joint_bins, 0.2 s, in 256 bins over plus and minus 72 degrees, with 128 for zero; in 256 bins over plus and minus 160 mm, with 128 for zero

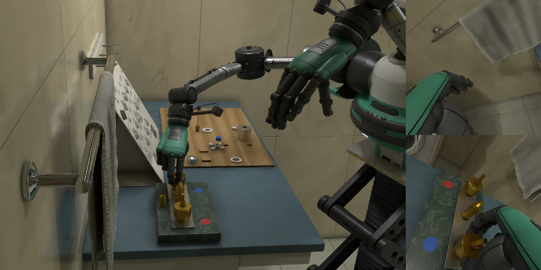R joints 87 54 -86 83 102 -51 -31, 595 -216 73, -1 -1 -100, 60 80 -1, 35, tips 14 22 124, 24 71 125, 6 72 125, -10 41 61, -21 40 55. L joints 99 40 -46 93 62 -108 37, 560 206 402, 0 0 -100, -100 0 0, 96, tips 15 12 123, 21 -106 124, 4 -106 125, -13 -107 122, -28 -104 102. Torso joints 212. Base. Camera 1053 779 669, -43 -81 -39, -89 45 5

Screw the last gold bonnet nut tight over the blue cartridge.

134 132 119 142 96 135 185 53 128 128 128 128 128 128 128 128 128 128 128 127 128 128 127 128 128 128 128 128 128 128 255 128 128 128 128 128 128 128 128 128 128 128 128 128 128 128 128 128 128 128
